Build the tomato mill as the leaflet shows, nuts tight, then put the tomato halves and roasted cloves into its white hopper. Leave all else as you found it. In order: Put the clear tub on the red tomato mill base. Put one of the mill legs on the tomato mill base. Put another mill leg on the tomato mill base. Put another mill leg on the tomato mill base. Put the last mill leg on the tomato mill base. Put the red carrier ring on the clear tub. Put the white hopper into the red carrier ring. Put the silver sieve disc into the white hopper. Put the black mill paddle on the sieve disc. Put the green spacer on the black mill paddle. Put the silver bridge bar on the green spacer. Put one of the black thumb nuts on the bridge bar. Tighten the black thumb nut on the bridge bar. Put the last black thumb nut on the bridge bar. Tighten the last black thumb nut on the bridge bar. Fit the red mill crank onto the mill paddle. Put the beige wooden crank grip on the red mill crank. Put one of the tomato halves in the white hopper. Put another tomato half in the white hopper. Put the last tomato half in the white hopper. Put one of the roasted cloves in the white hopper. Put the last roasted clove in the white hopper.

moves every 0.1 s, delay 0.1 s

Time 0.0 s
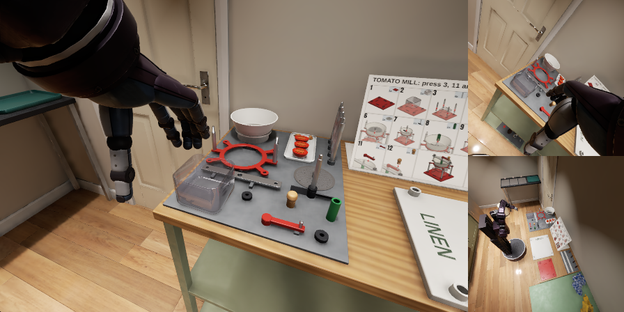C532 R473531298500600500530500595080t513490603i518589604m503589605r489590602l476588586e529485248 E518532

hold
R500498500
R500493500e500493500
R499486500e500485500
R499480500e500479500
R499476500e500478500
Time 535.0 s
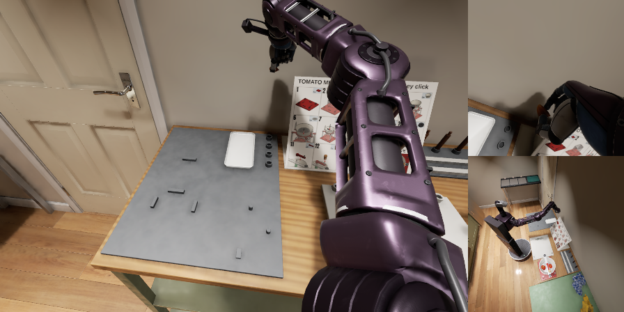C542 R525559414499600502541498591005t515526590i515549591m505537554r492535549l482534544e541532330 E463542

R502495500
hold
hold
hold
hold
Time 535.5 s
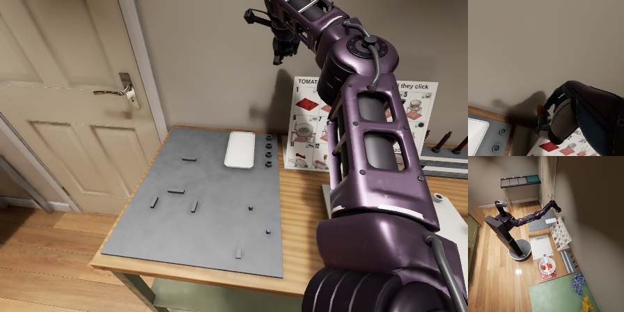C542 R527556415500600503545497589005t515526590i515549592m505537554r492535549l482534544e538530330 E463542

B500500495
B500500487
B500500477
B500500468
B500500459
B500500451
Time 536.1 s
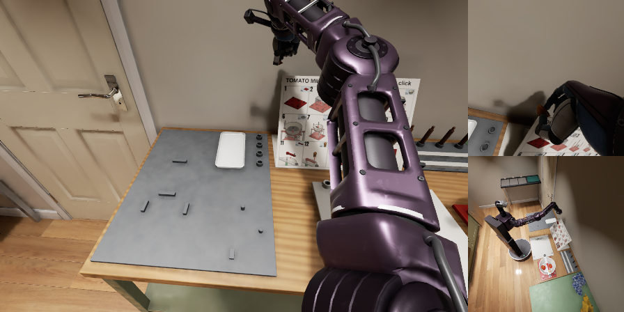C542 R527556415500600503545497589005t515526590i515549592m505537554r492535549l482534544e540530329 E463542

B500500443
B500500437
B500500432
B500500425
B500500422
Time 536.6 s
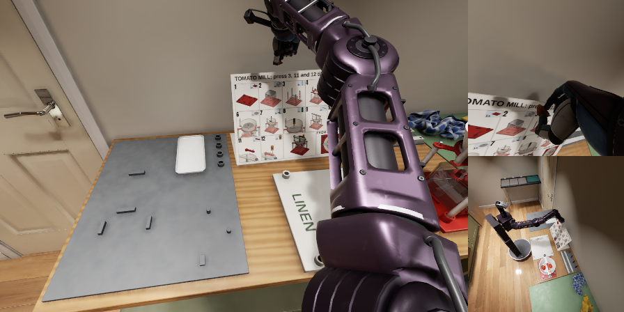C542 R527556415500600503545497589005t515526590i515549592m505537554r492535549l482534544e541530329 E463542

B500500419
B500500418
B500500418
B500500418
B499500420
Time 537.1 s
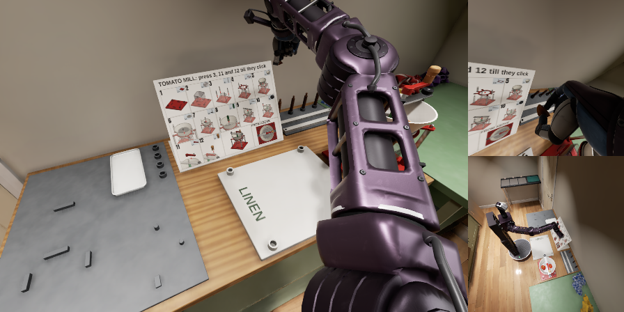C542 R527556415500600503545497589005t515526590i515549592m505537554r492535549l482534544e541530329 E463542

B499500423
B500500426
B500500433
B500500439
B500500445
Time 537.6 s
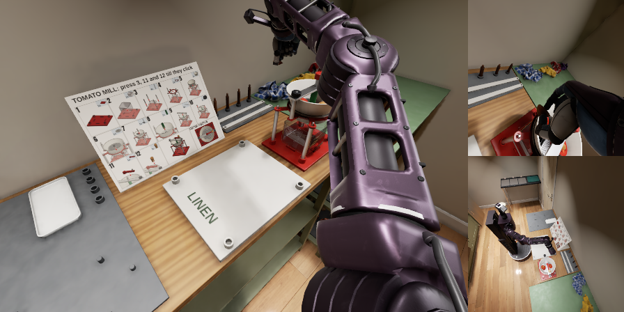C542 R527556415500600503545497590005t515526590i515549592m505537554r492535549l482534544e540530329 E463542

B500500452
B500500461
B500501470
B500500480
B500500489
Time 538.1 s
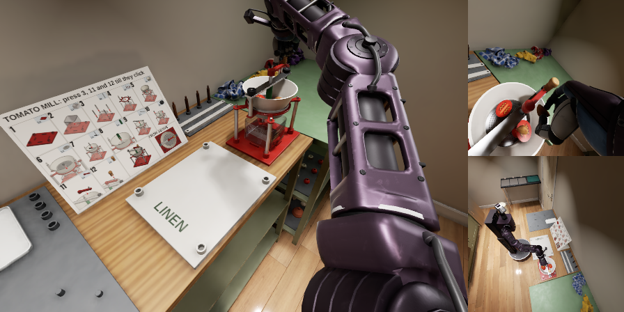C542 R527556415499600503545497589005t515526590i515549592m505537554r492535549l482534544e538530330 E463542

hold
hold
hold
hold
hold
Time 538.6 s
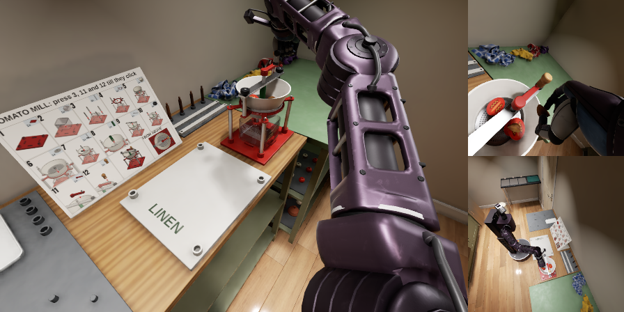C542 R527556415500600503545497589005t515526590i515549592m505537554r492535549l482534544e538530330 E463542

R499510498
R497521498
R498524499
R498520499
R498511498
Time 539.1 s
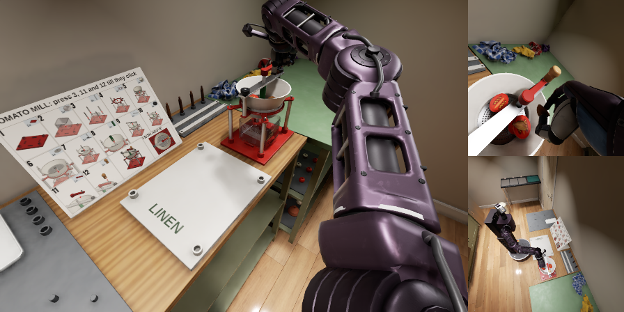C542 R526565415500600503545497589005t515526590i515549592m505537554r492535549l482534544e542534330 E463542

R499504498
R500500498
hold
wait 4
R500498498
hold
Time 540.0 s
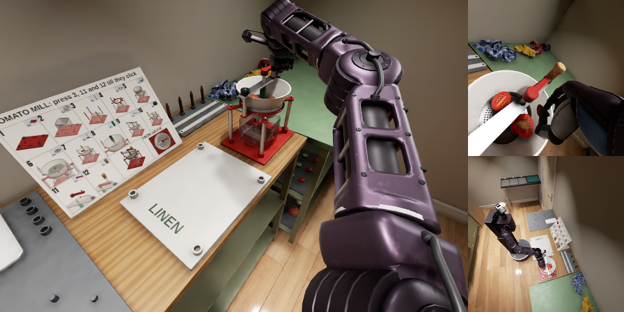C542 R526566415500600503545497589005t515526590i515549592m505537554r492535549l482534544e542535330 E463542

hold
hold
R505501503500500497500
R510502508501500493500
R512503510502500491500
R512504510502500491500
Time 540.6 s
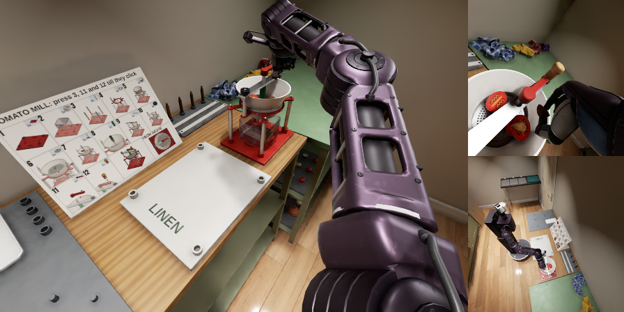C542 R529567418506600504544494589005t515526590i515549592m505537554r492535549l482534544e539536332 E463542

R511511508502500493500
R507519506501500495500
R504524502
R501525499501500499500
R500521498
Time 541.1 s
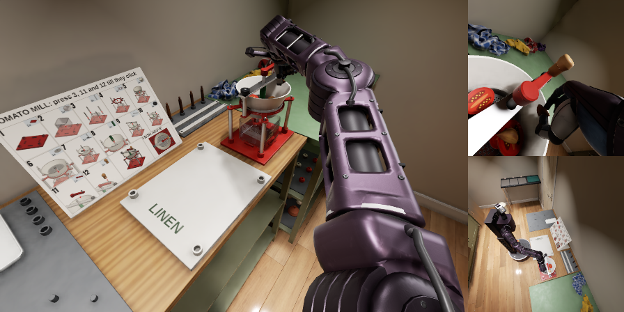C542 R534576422515599505544488589005t515526590i515549592m505537554r492535549l482534544e538541333 E463542

R500515498t500503499l500501500
R499508498t500501500i500499500l500501500
Rt500499500i500501500l500499500
Rt500497500i500504500l500499500
Rt500494501i500506500
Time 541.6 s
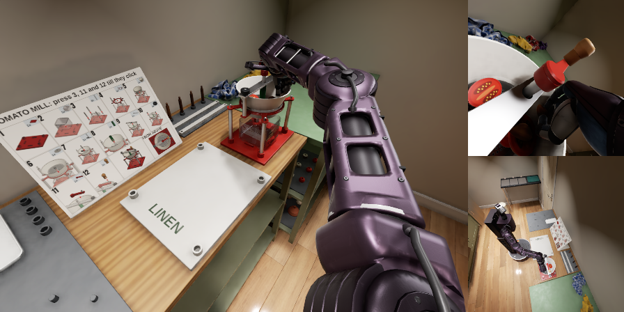C542 R534582422515599506543488589005t515525591i515550592m505537554r492535549l482534544e539543333 E463542

Rt500497500i499507500m500499504r500499502l500500502
Rm500500505r500498503l500499503
Rm500499506r500499505
Rm500500505
Rl500500501
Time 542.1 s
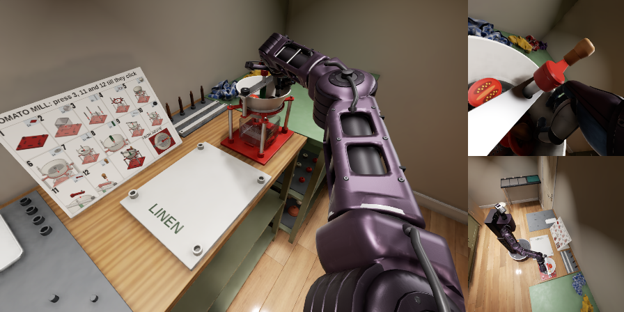C542 R534582422515599506543488589012t515521591i515557591m505536560r492533553l482533547e539543333 E463542

Rr499500502l500500501
Rl500500501
Ri499501500l500500501
R500497499l501500501
R500485499l501500501
R500471498l500500501
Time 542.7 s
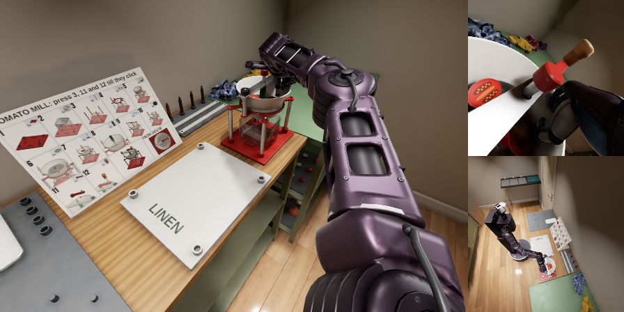C542 R534579422515599506544488589012t515522591i514557591m505536562r491533555l482533549e538542333 E463542

R499461498l500500501
R500456497
R502452497500499500500
R506453496502498500500t499494500i499506500
R516465493504494500500t498488501i498513501e521482492
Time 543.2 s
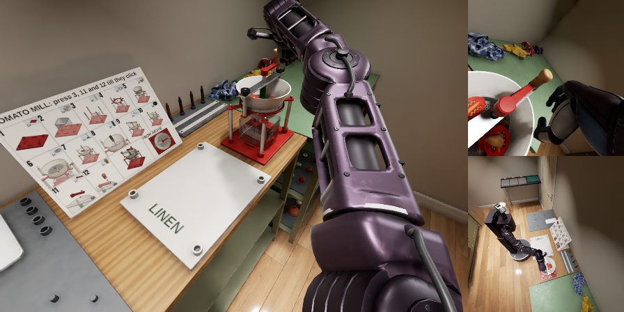C542 R535557421515599507542487590014t514521591i514559592m505536562r491533555l482532550e532533332 E463542

R526480490506491501500t498488501
R534489488506489502500t499491501
R537491487508486502500
R538492486509485501500
R540492485509485502500
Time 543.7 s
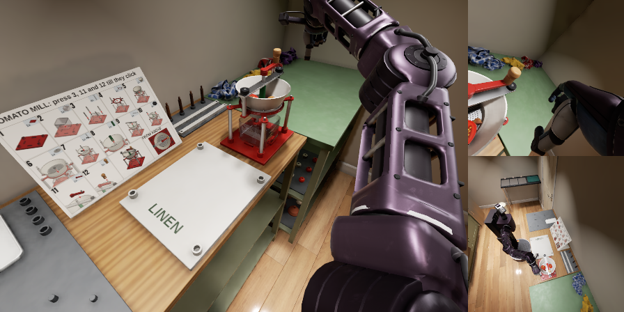C542 R550549417510597521525477594033t513508592i512571593m505536562r491533555l482532550e554532325 E463542

R537493486508486502500
R529495489507489501500
R520496493505492501500
R510498496
hold
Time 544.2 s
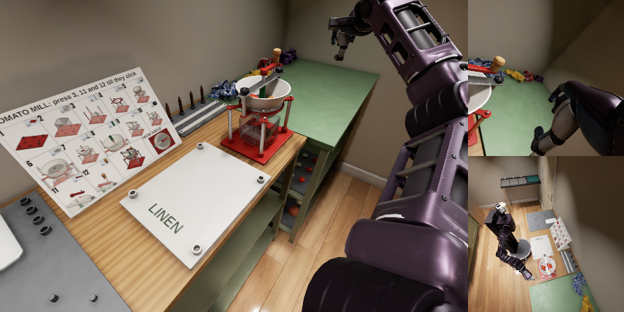C542 R566547413502594534506466594033t513508592i512571593m505536562r491533555l482532550e573542316 E463542

R499499499500500500500
hold
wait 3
R499500499
R498501499
hold
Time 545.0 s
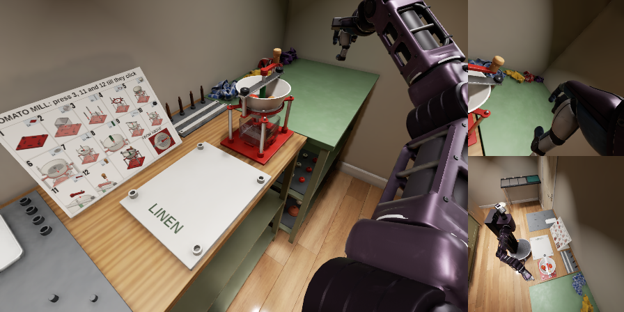C542 R566547413502594534506466594033t513508592i512571593m505536562r491533555l482532550e573542316 E463542

hold
hold
hold
hold
R499499499
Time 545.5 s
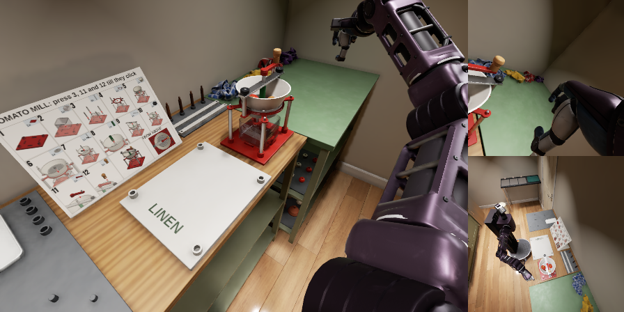C542 R566547413502594534506466594033t513508592i512571593m505536562r491533555l482532550e573542316 E463542

hold
hold
hold
hold
hold
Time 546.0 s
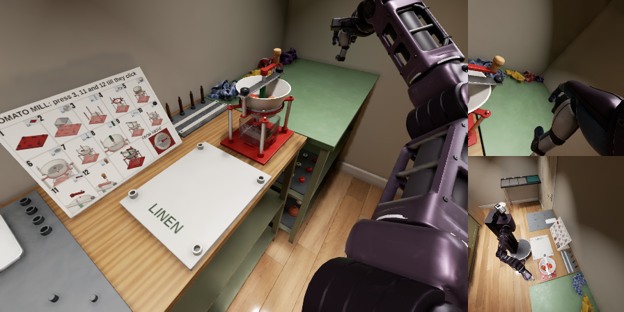C542 R566547413502594534506466594033t513508592i512571593m505536562r491533555l482532550e573542316 E463542

done
